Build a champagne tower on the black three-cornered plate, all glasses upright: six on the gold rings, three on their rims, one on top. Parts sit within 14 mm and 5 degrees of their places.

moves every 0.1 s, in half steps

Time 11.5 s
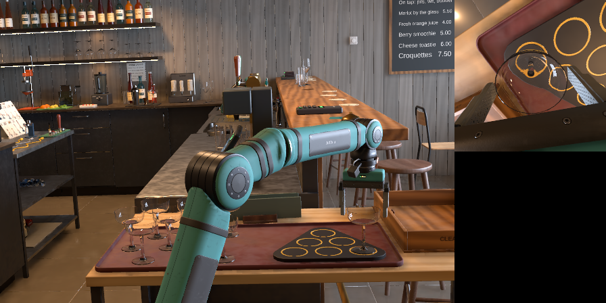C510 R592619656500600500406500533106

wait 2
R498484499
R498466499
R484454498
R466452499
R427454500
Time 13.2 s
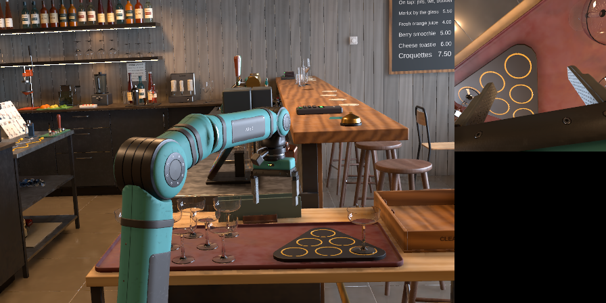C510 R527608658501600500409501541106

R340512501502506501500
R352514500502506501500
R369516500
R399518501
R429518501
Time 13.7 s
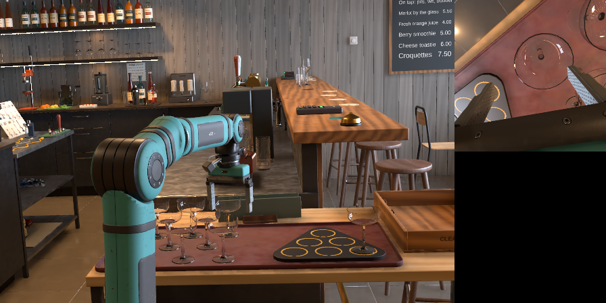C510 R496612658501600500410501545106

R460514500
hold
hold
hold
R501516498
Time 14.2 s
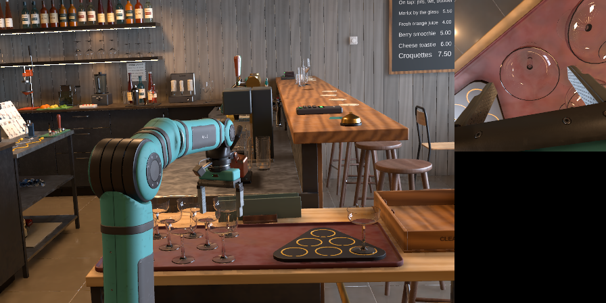C510 R491614659500600500410500545106

R501532498
R501542498
R500536500
R500522497
hold
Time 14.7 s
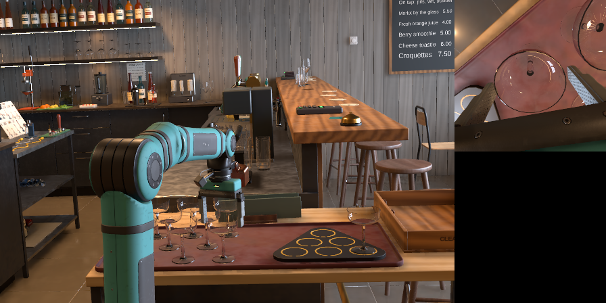C510 R492622659500600500410500545106

hold
hold
R498498499
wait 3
R498498499
hold
hold
R498498499500500500481
hold
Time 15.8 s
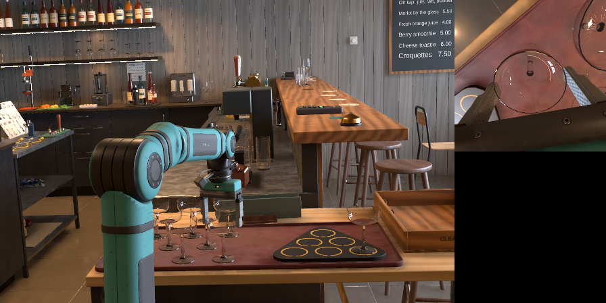C510 R492622659500600500410500545091

hold
hold
R501490498
R506474499500500500495
R526458505
R556446513
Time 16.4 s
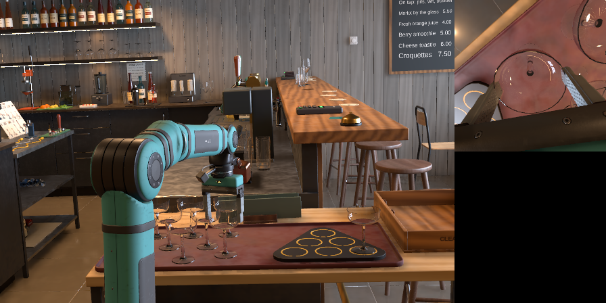C510 R494618660500600500410500545091

R591446522500498500500
R621452530500496500500
R639464536498494499500
R648476538498492499500
R650486537498492499500
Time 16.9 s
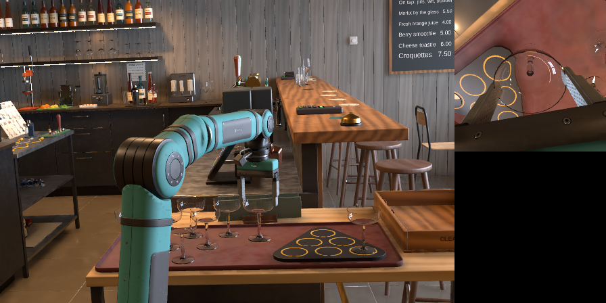C510 R522610667499600499409500541091

R653492537501492498500
R652498536501492498500
R652500536501492498500
R650504537
R650508534500494500500
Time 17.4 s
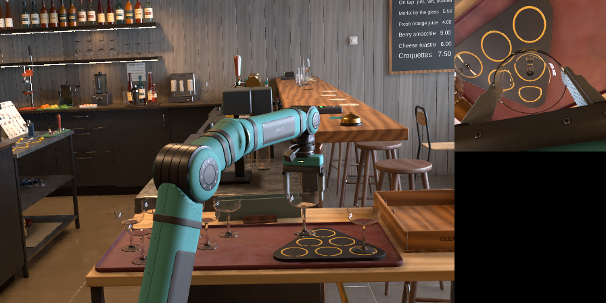C510 R556610675499600500407500536091

R641514530500494500500
R626518523501494498500
R599520515
R569518505
R542514497
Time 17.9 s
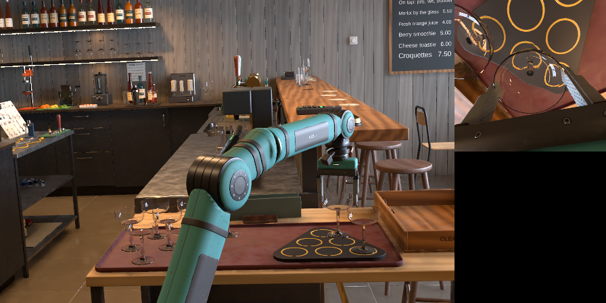C510 R579615680500600500406500533091

hold
R505500496
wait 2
R498496499
R498498499
R500506497500498500500
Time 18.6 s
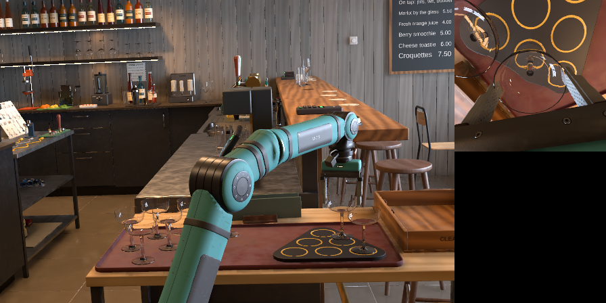C510 R581616679500600500406500533091

R499514494
R499516494
R499512494
R500504497
hold
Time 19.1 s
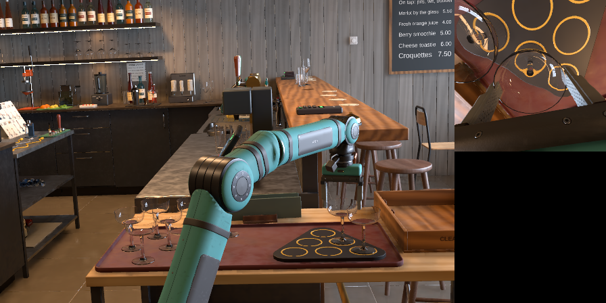C510 R581619679500600500405500532091

hold
R498498499500500500515
hold
hold
hold
R498486496
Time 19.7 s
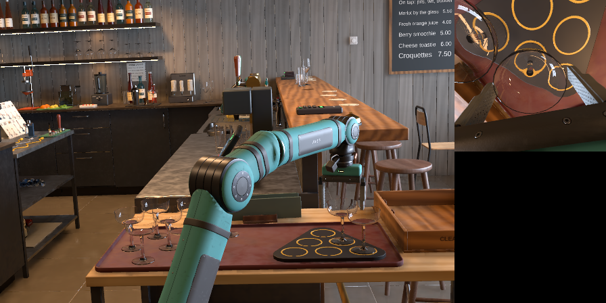C510 R581619679500600500405500532106

R498470496
R492456501
R480450507
R453454519498502499500
R420458532498506499500
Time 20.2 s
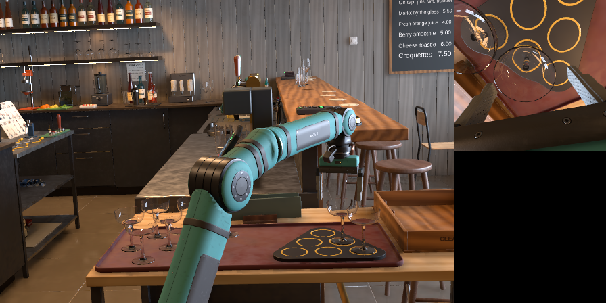C510 R579612680500600500406500533106

R390464544500510500500
R373474551500514500500
R362484555500516500500
R358494557500516500500
R358498557502516501500
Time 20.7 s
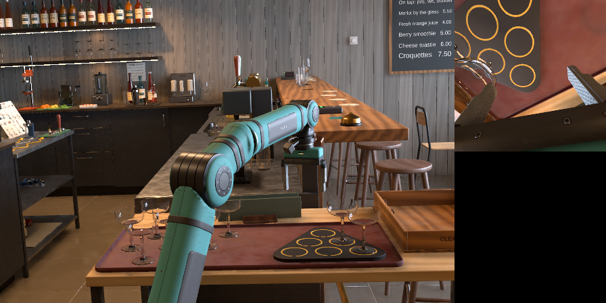C510 R552607692500600499409501542106

R359502559502516501500
R359504559502516501500
R357504559500516500500
R358506557500516500500
R361510557500516500500
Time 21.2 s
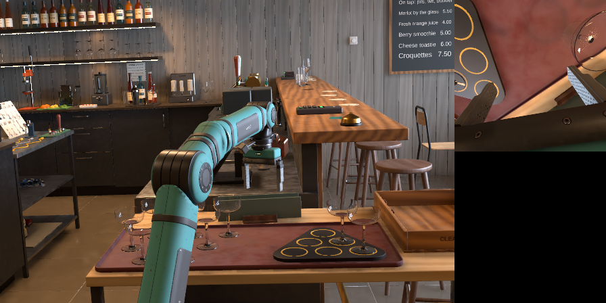C510 R521608705501600499415501553106

R370514551502514501500
R385516545502512501500
R408518535
R435518526
R459514517
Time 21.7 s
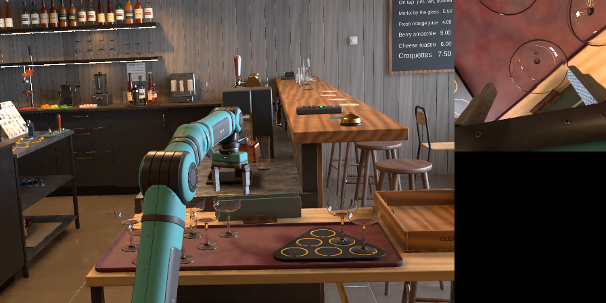C510 R498613715500600500420501559106

R481508505
hold
R497498498
hold
hold
